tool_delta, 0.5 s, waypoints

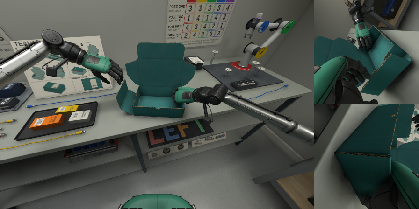R 126 392 422, 9 71 69, -99 2 10, 4, tips 12 38 123, 21 56 124, 5 57 124, -13 57 122, -27 58 109. L -205 276 421, 19 93 32, -98 15 15, 45, tips 14 -17 125, 21 -77 125, 4 -77 125, -13 -77 121, -27 -79 109. Base. Head 0 36. Camera 415, 0 71 70, 100 0 0

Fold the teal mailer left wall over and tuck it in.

R502499502500500500496t504527488i498487494m499494497r501495498l500500500 L501538559531494500501t500500500i500501499m500500500r500500500l499500500 B500500500
